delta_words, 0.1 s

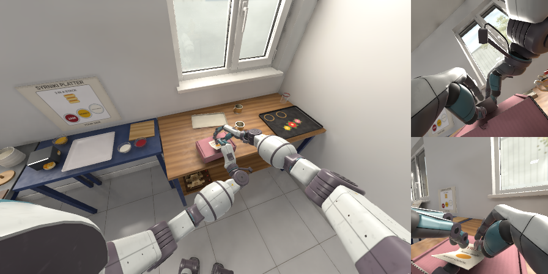R 74 711 622, -74 67 -5, -46 -45 76, 1, tips 23 49 152, 30 67 153, 6 73 155. L 94 692 543, -35 50 79, 21 87 -45, 17, tips 22 -38 153, 30 -76 155, 6 -76 155. Base. Head 11 48. Camera 803, 0 75 66, 100 0 0

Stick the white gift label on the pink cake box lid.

R left 1 down 8 near 2 tipaway 0 open 3t497496502i500504501m500497499 L right 8 up 1 near 16 tipaway 0 close 1t500499500i500501500m500500500 B500500500
